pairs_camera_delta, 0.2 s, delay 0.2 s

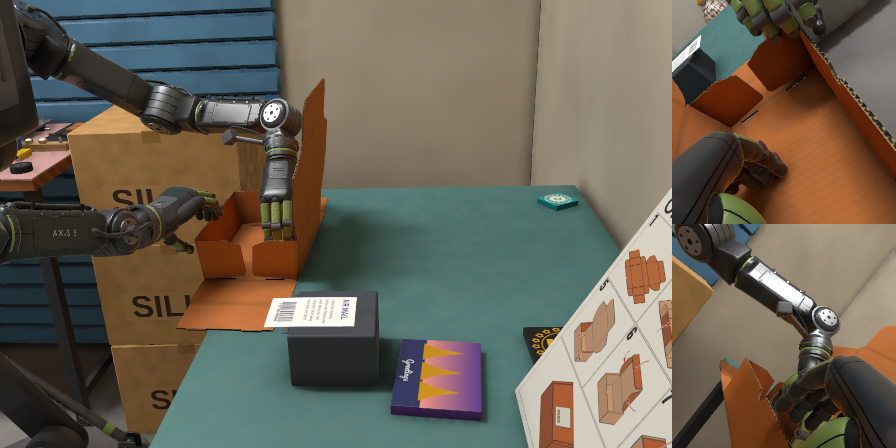R -241 12 1171, 30 47 83, 27 -87 40, 48, tips 15 15 125, 21 78 126, 4 78 125, -13 79 122, -27 81 109. L -113 18 1300, 6 93 36, 4 -37 93, 84, tips 16 4 124, 21 -94 126, 4 -95 125, -12 -96 122, -27 -96 107. Base. Camera 1297, -5 -93 -38

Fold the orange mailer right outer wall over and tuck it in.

R: position x=-6 y=+10 z=-19 rotation rx=+0.6 ry=-0.4 rz=-0.5 grip=-1 thumb thumb_x=+0 thumb_y=-1 thumb_z=+0 middle middle_x=+0 middle_y=+0 middle_z=+0 ring ring_x=+0 ring_y=+1 ring_z=+0 little little_x=+0 little_y=+1 little_z=+0 | L: position x=-1 y=+9 z=+6 rotation rx=-0.5 ry=-0.1 rz=+0.5 grip=-15 thumb thumb_x=-1 thumb_y=-7 thumb_z=+1 index index_x=+0 index_y=+0 index_z=+0 middle middle_x=+0 middle_y=+1 middle_z=+0 ring ring_x=+0 ring_y=+0 ring_z=+0 little little_x=+0 little_y=+0 little_z=+0 | base forward=+0 left=+0 turn_left=+0.0
